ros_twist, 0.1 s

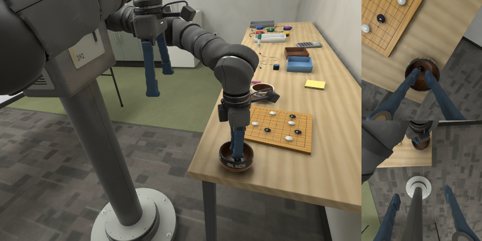R 394 -134 259, 0 0 -100, 0 -100 0, 124. L 599 -160 52, 5 1 -100, 18 -98 0, 16. Camera 579 -623 471, -24 80 -55, 97 22 -10

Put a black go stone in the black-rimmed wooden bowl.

right_twist: {linear: {x: 0.000, y: 0.000, z: 0.000}, angular: {x: 0.00, y: 0.00, z: 0.00}}
right_gripper: {position: 0.124}
left_twist: {linear: {x: 0.002, y: 0.000, z: 0.197}, angular: {x: 0.00, y: 0.00, z: 0.00}}
left_gripper: {position: 0.050}
